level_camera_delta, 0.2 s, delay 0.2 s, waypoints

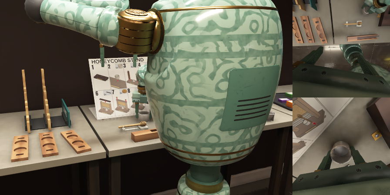R -1 484 1351, 0 100 0, 99 0 -12, 56. L -101 188 1109, 0 100 1, 99 0 13, 110. Base. Camera 509, 1 28 96, 100 -2 0

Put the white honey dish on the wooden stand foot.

R519472503501499500496 L500499500500499500500
